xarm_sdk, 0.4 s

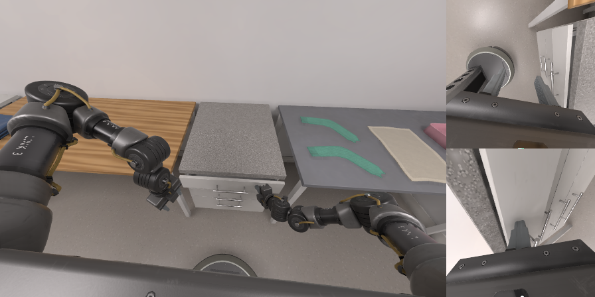R 539 -149 60, 76 33 -56, -51 -21 -83, 0. L 352 228 250, 9 0 -100, 90 -42 8, 61. Base. Head 5 48. Camera 128 7 828, 67 6 -74, 9 -100 0
right.set_servo_cartesian([539.2, -149.1, 60.2, -123.8, 0.2, -67.0])
right.set_gripper_position(0)
left.set_servo_cartesian([352.3, 227.9, 250.2, 175.4, -2.2, 65.0])
left.set_gripper_position(474)
base.move(0.0, 0.0, 0.0)
head.move(5.1, 48.0)

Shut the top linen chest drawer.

right.set_servo_cartesian([551.3, -149.4, 59.0, -124.0, 0.2, -67.2])
left.set_servo_cartesian([353.3, 228.1, 249.9, 175.5, -2.2, 65.0])
head.move(5.2, 48.0)
